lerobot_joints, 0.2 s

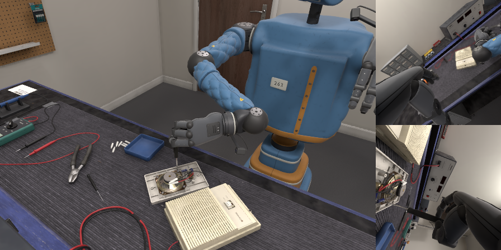R joints 93 7 -99 73 8 -114 34, 656 -188 145, 7 -96 -26, 97 1 24, 0, tips 17 34 108, 25 55 109, 6 45 63, -14 43 56. L joints 115 51 -67 125 85 -103 71, 439 202 280, 0 0 -100, -100 0 0, 96, tips 17 13 122, 29 -106 123, 6 -107 125, -18 -107 121. Torso joints 328. Camera 1105 159 548, -69 -46 -55, -55 83 0
{"right_j1.pos": 92.9, "right_j2.pos": 7.3, "right_j3.pos": -99.5, "right_j4.pos": 72.5, "right_j5.pos": 8.4, "right_j6.pos": -114.1, "right_j7.pos": 33.7, "right_grip.pos": 0, "right_thumb_x.pos": 17.5, "right_thumb_y.pos": 33.9, "right_thumb_z.pos": 108.1, "right_index_x.pos": 24.7, "right_index_y.pos": 55.3, "right_index_z.pos": 109.0, "right_middle_x.pos": 5.6, "right_middle_y.pos": 44.7, "right_middle_z.pos": 62.8, "right_ring_x.pos": -13.6, "right_ring_y.pos": 43.2, "right_ring_z.pos": 56.4, "left_j1.pos": 114.5, "left_j2.pos": 50.7, "left_j3.pos": -67.0, "left_j4.pos": 124.8, "left_j5.pos": 84.7, "left_j6.pos": -103.5, "left_j7.pos": 71.1, "left_grip.pos": 100, "left_thumb_x.pos": 16.9, "left_thumb_y.pos": 12.6, "left_thumb_z.pos": 122.0, "left_index_x.pos": 29.1, "left_index_y.pos": -106.0, "left_index_z.pos": 123.5, "left_middle_x.pos": 5.6, "left_middle_y.pos": -106.9, "left_middle_z.pos": 124.6, "left_ring_x.pos": -18.0, "left_ring_y.pos": -107.0, "left_ring_z.pos": 121.0, "t1.pos": 328.3}

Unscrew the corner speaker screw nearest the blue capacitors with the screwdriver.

{"right_j1.pos": 92.6, "right_j2.pos": 7.3, "right_j3.pos": -99.6, "right_j4.pos": 72.7, "right_j5.pos": 8.3, "right_j6.pos": -114.2, "right_j7.pos": 34.0, "right_grip.pos": 0, "right_thumb_x.pos": 19.3, "right_thumb_y.pos": 40.1, "right_thumb_z.pos": 106.0, "right_index_x.pos": 23.7, "right_index_y.pos": 48.1, "right_index_z.pos": 104.0, "right_middle_x.pos": 5.6, "right_middle_y.pos": 44.8, "right_middle_z.pos": 62.7, "right_ring_x.pos": -13.5, "right_ring_y.pos": 43.3, "right_ring_z.pos": 56.4, "left_j1.pos": 114.5, "left_j2.pos": 50.6, "left_j3.pos": -67.0, "left_j4.pos": 124.8, "left_j5.pos": 84.7, "left_j6.pos": -103.5, "left_j7.pos": 71.1, "left_grip.pos": 100, "left_thumb_x.pos": 16.9, "left_thumb_y.pos": 12.6, "left_thumb_z.pos": 122.0, "left_index_x.pos": 29.1, "left_index_y.pos": -106.0, "left_index_z.pos": 123.5, "left_middle_x.pos": 5.6, "left_middle_y.pos": -106.9, "left_middle_z.pos": 124.6, "left_ring_x.pos": -18.0, "left_ring_y.pos": -107.0, "left_ring_z.pos": 121.0, "t1.pos": 328.3}
